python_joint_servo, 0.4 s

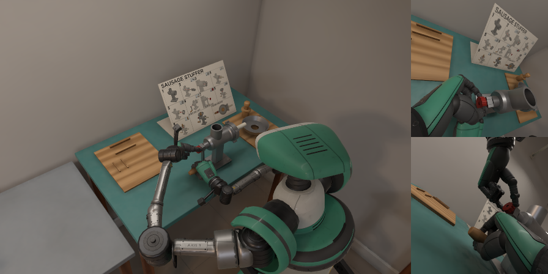R joints 61 22 -82 112 -43 -98 81, 558 -16 34, 77 -22 -61, 60 -9 79, 0, tips 16 36 122, 17 49 123, 7 45 63, -10 43 56, -22 42 51. L joints 95 46 -74 102 -80 48 -105, 552 -25 156, -34 -83 -43, -90 14 42, 13, tips 17 -28 124, 15 -66 126, 6 -45 62, -10 -42 56, -22 -42 51. Torso joints 135. Base. Camera -71 677 1070, 47 -57 -67, -75 -67 4
right.servo_j([1.057, 0.384, -1.429, 1.950, -0.750, -1.706, 1.418])
right.gripper.move(0.000)
right.move_thumb(0.016, 0.036, 0.122)
right.move_index(0.017, 0.049, 0.123)
right.move_middle(0.007, 0.045, 0.063)
right.move_ring(-0.010, 0.043, 0.056)
right.move_little(-0.022, 0.042, 0.051)
left.servo_j([1.657, 0.795, -1.295, 1.787, -1.393, 0.845, -1.825])
left.gripper.move(0.013)
left.move_thumb(0.017, -0.028, 0.124)
left.move_index(0.015, -0.066, 0.126)
left.move_middle(0.006, -0.045, 0.062)
left.move_ring(-0.010, -0.042, 0.056)
left.move_little(-0.022, -0.042, 0.051)
torso.move(0.135)
base.move(0.000, 0.000, 0.000)

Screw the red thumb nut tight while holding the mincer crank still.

right.servo_j([1.058, 0.387, -1.427, 1.958, -0.747, -1.707, 1.414])
right.move_thumb(0.017, 0.058, 0.112)
right.move_index(0.021, 0.032, 0.115)
right.move_ring(-0.011, 0.043, 0.055)
right.move_little(-0.021, 0.041, 0.052)
left.servo_j([1.602, 0.873, -1.299, 1.915, -1.583, 0.637, -1.851])
left.gripper.move(0.000)
left.move_thumb(0.021, -0.065, 0.108)
left.move_index(0.023, -0.027, 0.107)
left.move_middle(0.006, -0.044, 0.063)
left.move_little(-0.022, -0.041, 0.051)
